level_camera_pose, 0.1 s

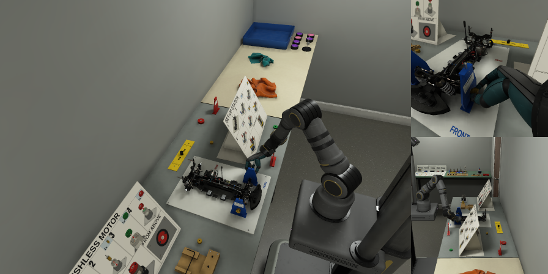R 159 1017 815, -13 75 -65, -92 16 36, 4, tips 13 28 103, 13 53 105, 6 37 57. Base. Camera 1066, -4 68 73, 100 6 0
R540754454487575435408516536004t500500500i500500500m500500500 B500500500

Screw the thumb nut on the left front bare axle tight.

R539755454521558422429565529000t501519492i503480492m500500498
